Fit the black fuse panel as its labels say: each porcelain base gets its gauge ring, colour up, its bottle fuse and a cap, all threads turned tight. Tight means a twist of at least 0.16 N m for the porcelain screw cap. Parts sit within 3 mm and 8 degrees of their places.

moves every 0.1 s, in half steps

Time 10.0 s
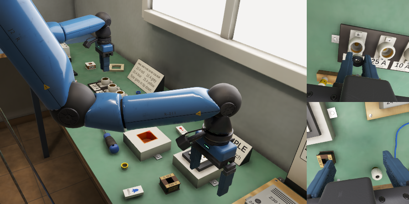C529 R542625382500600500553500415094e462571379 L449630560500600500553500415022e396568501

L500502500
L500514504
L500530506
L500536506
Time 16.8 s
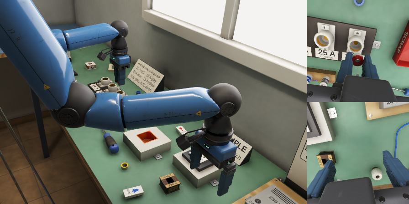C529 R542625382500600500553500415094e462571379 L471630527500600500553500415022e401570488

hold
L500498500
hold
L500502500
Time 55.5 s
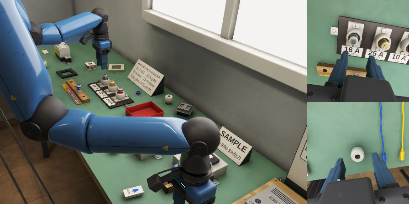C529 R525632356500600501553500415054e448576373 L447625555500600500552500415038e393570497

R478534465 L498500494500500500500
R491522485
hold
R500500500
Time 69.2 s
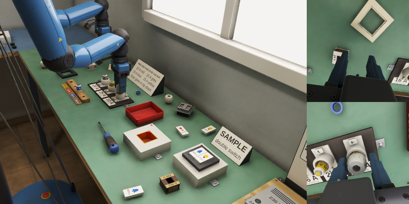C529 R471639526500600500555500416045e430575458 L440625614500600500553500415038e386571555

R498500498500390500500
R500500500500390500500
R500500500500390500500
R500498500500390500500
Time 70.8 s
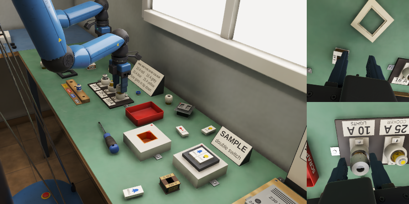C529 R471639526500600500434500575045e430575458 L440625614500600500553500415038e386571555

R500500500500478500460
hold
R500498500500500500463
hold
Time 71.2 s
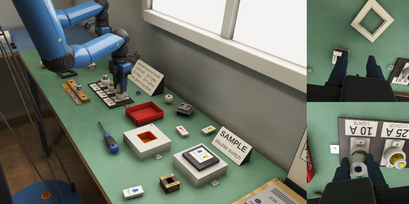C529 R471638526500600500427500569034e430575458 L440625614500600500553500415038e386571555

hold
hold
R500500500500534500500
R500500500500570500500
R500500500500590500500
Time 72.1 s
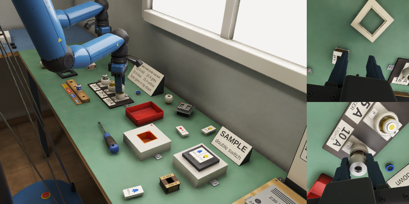C529 R471639526500600501527499596034e430576457 L440625614500600500553500415038e386571555

R500500500500610500500
R500500500498610500500
R500500500500610502500
R500500498500610500500
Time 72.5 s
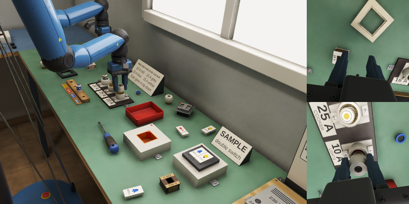C529 R471639526500600500590500543034e430575458 L440625614500600500553500415038e385571555

R500502498500610500500
R500502498500612500500
R500502498500612500500
R498502498500610500500
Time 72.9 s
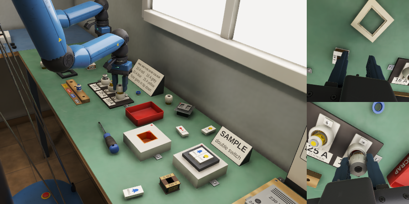C529 R471639526500600500592500460034e430575458 L440625614500600500553500415038e386571555

R498502498500610500500
R500502500500610500500
R500502500500610502500
R500502500500610500500
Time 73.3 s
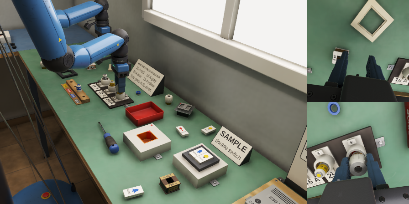C529 R471639526500600500530500405034e430575458 L440625614500600500553500415038e386571555

R500502500500610500500
R500502500500612500500
R500502498500612500500
R498502498500610500500
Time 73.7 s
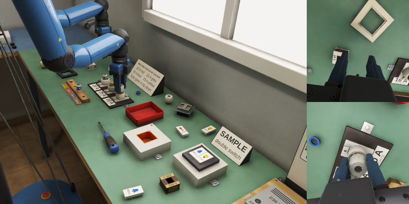C529 R471639526500600500448500415034e430575458 L440625614500600500553500415038e385571555

R498504498500610502500
R498504498500610502500
R498504496500610502500
R500502496500610500500
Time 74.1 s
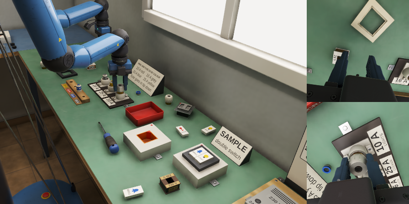C529 R471639527500600501402500482034e430575458 L440625614500600500553500415038e385571555

R500502496500604500511
R500502496500564500500
R502502496500522500500
hold
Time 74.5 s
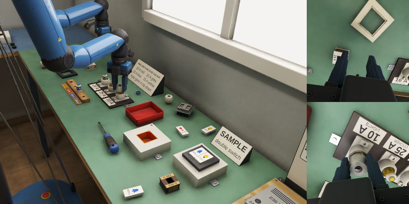C529 R471639527500600501405500532034e430575458 L440625614500600500553500415038e385571555

hold
hold
R500498500500494500500
R498500500500466500500
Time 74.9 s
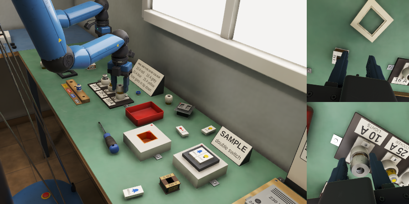C529 R471639526500600500405500531045e430576457 L440625614500600500553500415038e386571555

R498500502500434500500
R500498500500408500500
R500498500500394500500
R500500500500390500500
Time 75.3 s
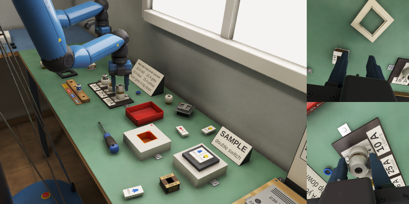C529 R471639526500600500406500466045e430575458 L440625614500600500553500415038e385571555

R500500500500388500500
R500500500500388500500
R500500500500388500500
R500498500500388500500
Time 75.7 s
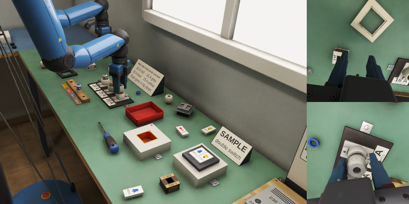C529 R471639526500600500465500406045e430575458 L440625614500600500553500415038e386571555

R500498498500388500500
R500500498500386500500
R500500500500386500500
R500500500500388500500
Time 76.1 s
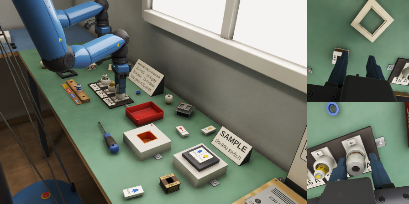C529 R471639526500600500549500413045e430575458 L440625614500600500553500415038e386571555

R498500500500388500500
R498500500500388500500
R500500500500388498500
R500500500500388498500
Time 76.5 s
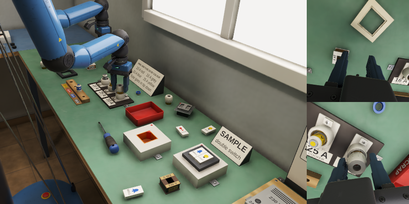C529 R471639526500600500598500481045e430575458 L440625614500600500553500415038e386571555

R500498498500388500500
R500498500500388500500
R500500500500388500500
R500500500500388500500
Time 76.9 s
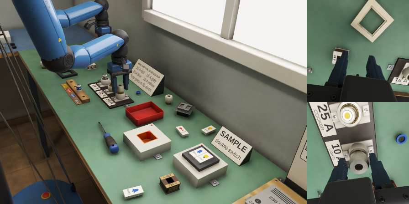C529 R471639526500600500578500562045e430575458 L440625614500600500553500415038e386571555

R500500500500396500460
R500498500500436500460
R500498500500478500460
R500500500500496500460
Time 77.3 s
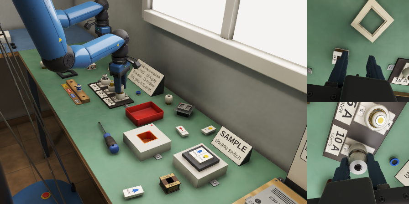C529 R471639527500600500538500592034e430575458 L440625614500600500553500415038e385571555

hold
hold
hold
hold
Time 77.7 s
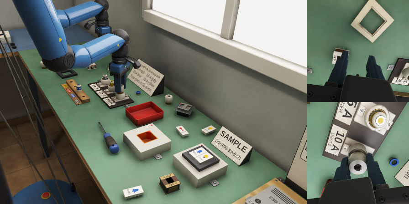C529 R471639527500600501538499593034e430575458 L440625614500600500553500415038e385571555

R496500494498532500500
R496500494498566500500
R496500494500586500500
R498500496500598500500
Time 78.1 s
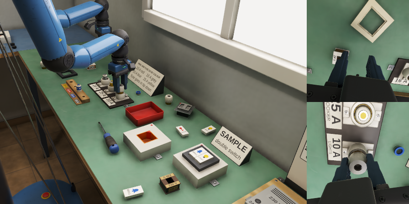C529 R471639527500600500572499569034e430575458 L440625614500600500553500415038e386571555

R498500496498604500500
R498500496500606500500
R500500496500606500500
R500500496500606502500
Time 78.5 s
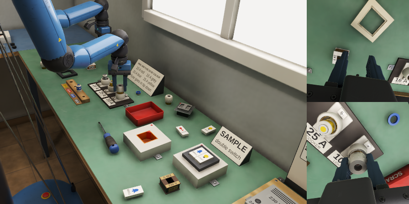C529 R471639527501600500600499497034e430575458 L440625614500600500553500415038e385571555

R500500496500606500500
R502500496500606502500
R502500496500606502500
R504500496500606500500
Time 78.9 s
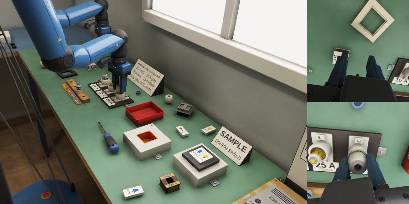C529 R470639527500600500568500427034e430575458 L440625614500600500553500415038e385571555

R504500496500606500500
R504500494500606500500
R506500494500606500500
R506500494500606500500
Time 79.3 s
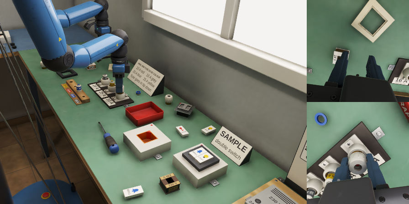C529 R470640527500600500495500400034e430575458 L440625614500600500553500415038e385571555

R506500492500606500500
R506500492500606500500
R507500490500606500500
R505500490500602500500
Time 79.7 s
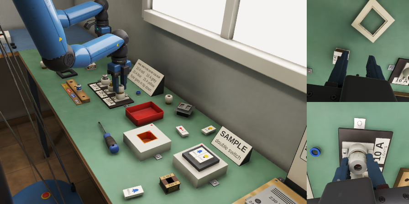C529 R470640528500600500425500434034e430575458 L440625614500600500553500415038e385571555

R505500488500584500500
R505500488500564500500
R503500488500556500500
R503500488498552500500
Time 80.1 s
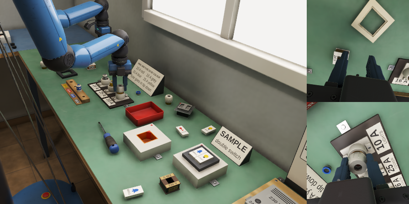C529 R471640528500600501402500481034e430575458 L440625614500600500553500415038e386571555

R503500488498532500500
R503500488498512500500
hold
hold
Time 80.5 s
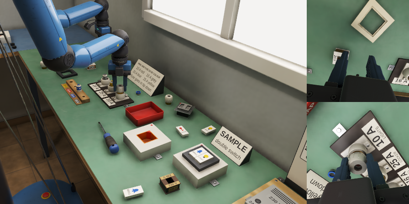C529 R471640528500600501400500495034e430575458 L440625614500600500553500415038e386571555

R501500486498522500500
R501500486498540500500
R501500488498530500500
hold
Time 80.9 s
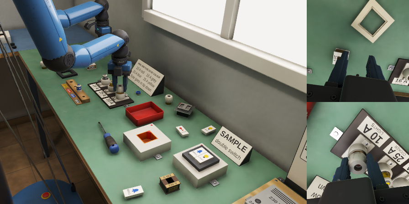C529 R471640528500600501401500514034e430575458 L440625614500600500553500415038e386571555

hold
R500498496500500500500
hold
hold
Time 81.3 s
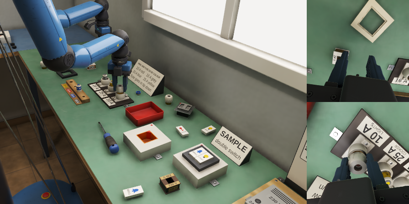C529 R471640528500600501401500514034e430575458 L440625614500600500553500415038e386571555

hold
R500498498
hold
hold
hold
R500500500
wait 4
R500500500500500500511
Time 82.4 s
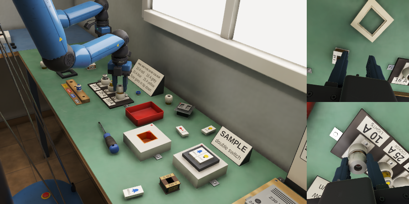C529 R471640528500600501401500514034e430575459 L440625614500600500553500415038e386571555

hold
hold
hold
hold
hold
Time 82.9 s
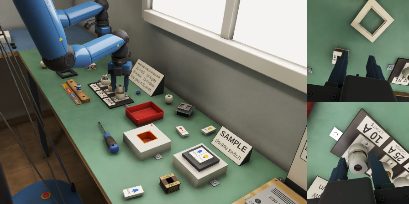C529 R471640528500600501401500514045e430575459 L440625614500600500553500415038e386571555

R500498496498486500500
R500498492498454500500
R500500492500424500500
R498500494500404500500
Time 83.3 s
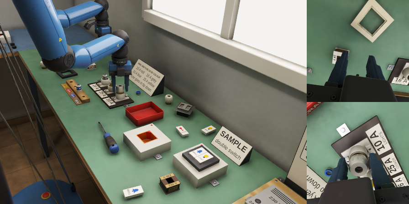C529 R471640527500600500404500472045e430575458 L440625614500600500553500415038e386571555

R498500498500394500500
R500500500500390500500
R500498500500388500500
R500498500500388500500
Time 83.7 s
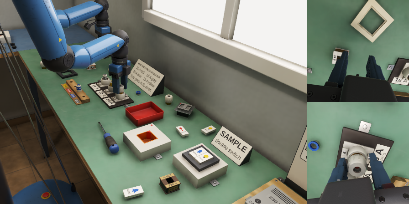C529 R471640527500600500458500409045e430575458 L440625614500600500553500415038e386571555

R500500500500388500500
R500500500500388500500
R500500500500388500500
R500500500500390500500
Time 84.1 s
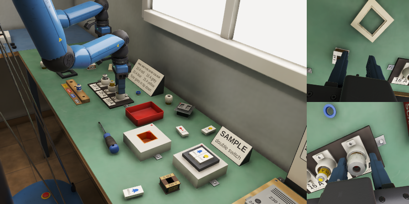C529 R471640527500600500542500409045e430575458 L440625614500600500553500415038e386571555

R500498500500390500500
R500498500500388500500
R498500498500388500500
R498500498500388500500
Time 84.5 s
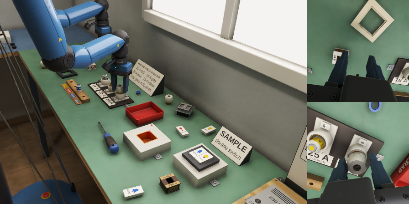C529 R471640526500600500596500472045e430575458 L440625614500600500553500415038e386571555

R500500500500410500460
R500500500500456498460
R500500500500488498460
R500498500500500500460
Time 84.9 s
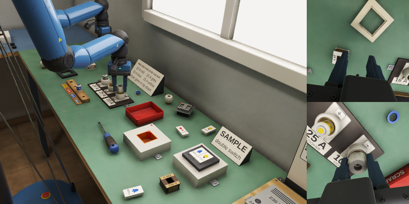C529 R471640526500600500600500503035e430575458 L440625614500600500553500415038e386571555

hold
R500498500500500500500
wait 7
R502496500
hold
hold
R500496500500522500500
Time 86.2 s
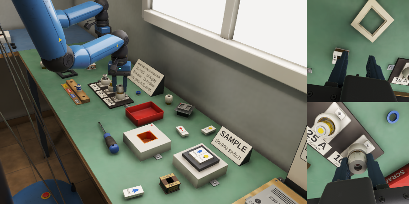C529 R471640526500600500600500503034e430575458 L440625614500600500553500415038e385571555

R500496500500546500500
R502496500500552500500
R502496500500552500500
R502496500500552500500
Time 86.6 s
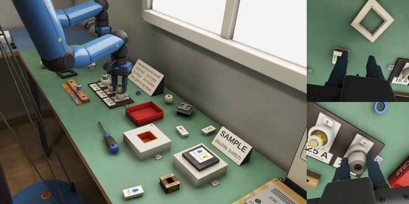C529 R471640526500600500594500466034e430575458 L440625614500600500553500415038e385571555

R504496500500554500500
R504496500500554500500
R504496498500552500500
R504496498500552500500
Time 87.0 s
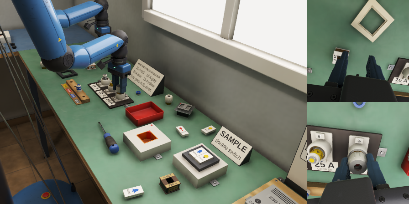C529 R470640527500600500574500432034e430575458 L440625614500600500553500415038e385571555

R506496498500554500500
R506496498500554500500
R506496498500552500500
R506496496500552500500
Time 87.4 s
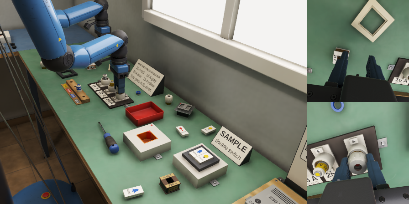C529 R470640527500600500541500409034e430575458 L440625614500600500553500415038e385571555

R506496496500554500500
R506496496500554500500
R508496495500554500500
R508496495500554500500
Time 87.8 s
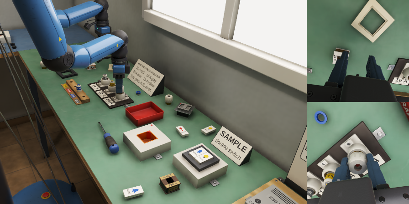C529 R470640527499600500502500400034e430575458 L440625614500600500553500415038e385571555

R508496495500554498500
R508496493500552498500
R508496493500552498500
R506496492500554498500
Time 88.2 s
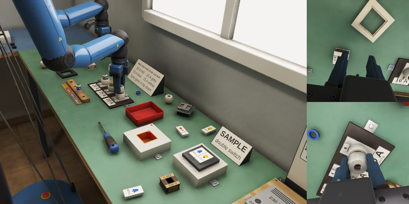C529 R470640528499600500463500407034e430575458 L440625614500600500553500415038e385571555

R506496492498554498500
R507496490498554498500
R507496490498554498500
R507496490498552498500
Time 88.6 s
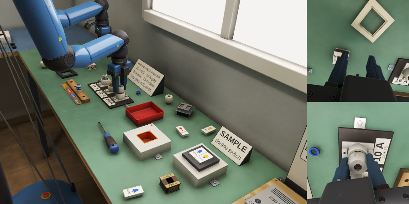C529 R470640528499600501429500429034e430575458 L440625614500600500553500415038e386571555

R507496488498548498500
R505496488498532500500
R505496488
hold
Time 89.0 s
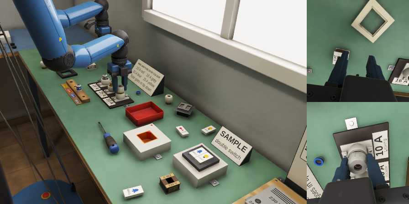C529 R470640528499600501415500448034e430575458 L440625614500600500553500415038e385571555

hold
R505496488498522498500
R505496488498544498500
R505496488498550500500
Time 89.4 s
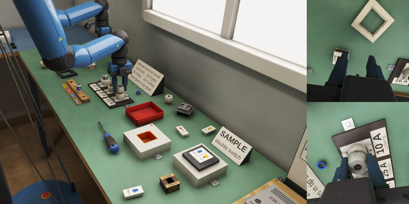C529 R471640528499600501407500462034e430575458 L440625614500600500553500415038e386571555

R503496488498550500500
R503496486498550500500
R503496486498550500500
R503496486496550500500
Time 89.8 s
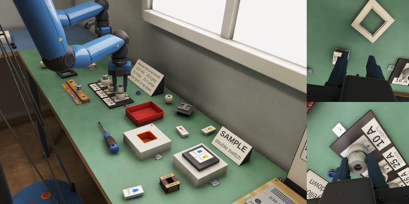C529 R471640528500600502400500500034e430575458 L440625614500600500553500415038e386571555

R501496486496548500500
R501496486498530500500
hold
hold
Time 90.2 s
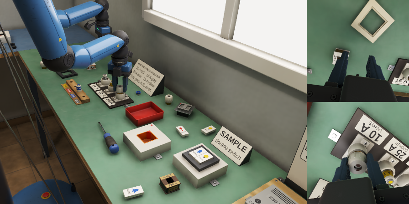C529 R471640528500600502402500522034e430575458 L440625614500600500553500415038e386571555

R498498496500500500500
hold
hold
hold
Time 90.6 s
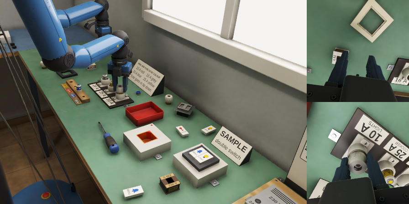C529 R471640528500600502402500522034e430575458 L440625614500600500553500415038e386571555

R500500500500500500500
hold
hold
hold
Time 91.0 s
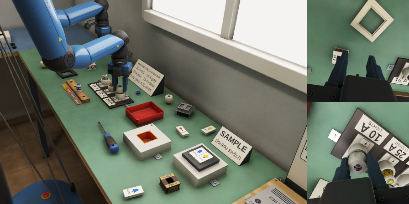C529 R471640528500600502403500522034e430575458 L440625613500600500553500415038e386571555

R500500500500500500511
hold
hold
hold
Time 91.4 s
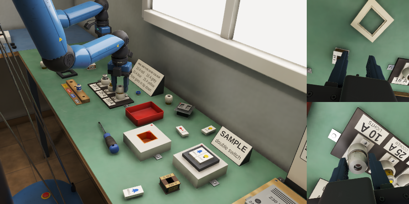C529 R471640528500600502402500522045e430575458 L440625614500600500553500415038e386571555

hold
R498498494498478500500
R499496488496446500500
R501496490498418500500
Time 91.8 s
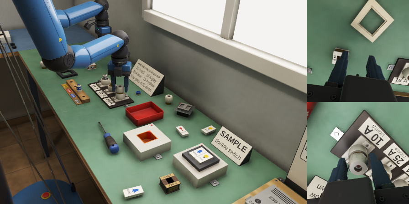C529 R471640527500600500400500502045e430575458 L440625614500600500553500415038e386571555

R500498496500398500500
R500500498500388500500
R500500500500386500500
R500500500500386500500
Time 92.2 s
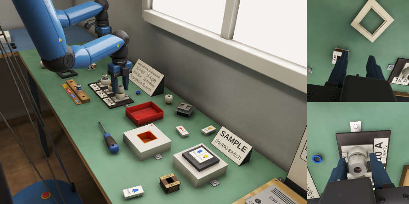C529 R471640526500600500431500428045e430575458 L440625614500600500553500415038e386571555

R498498500500386500500
R498498500500386500500
R500500500500386500500
R500500500500386500500
